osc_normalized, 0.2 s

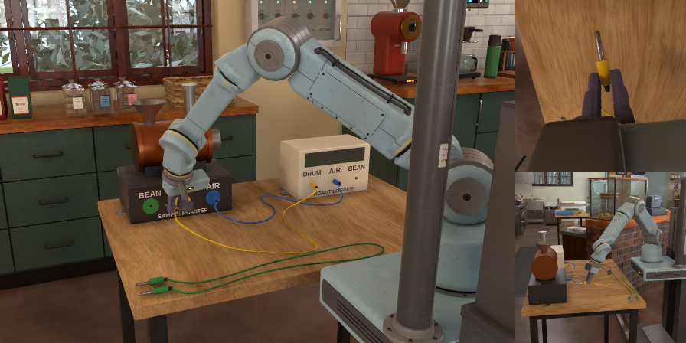R 561 406 881, 38 6 -92, 21 -98 2, 12. Camera -625 671 1344, 88 -36 -30, -38 -93 0

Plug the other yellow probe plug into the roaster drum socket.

[0.163, -0.089, -0.060, 0.027, -0.051, -0.227, 1.00]
